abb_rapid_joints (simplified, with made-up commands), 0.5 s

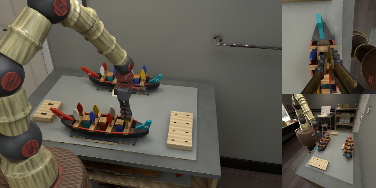R joints 29 4 39 101 0 36 -119, 445 -233 172, -1 1 -100, -100 2 1, 6. Torso joints 318. Base. Camera -439 -461 966, 79 14 -59, 16 -99 -1
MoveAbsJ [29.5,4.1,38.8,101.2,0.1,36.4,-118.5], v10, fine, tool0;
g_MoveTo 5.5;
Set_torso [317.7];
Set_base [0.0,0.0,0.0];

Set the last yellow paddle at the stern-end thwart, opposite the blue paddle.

MoveAbsJ [29.5,5.2,39.6,100.9,0.1,34.8,-118.5], v30, fine, tool0;
g_MoveTo 0.0;
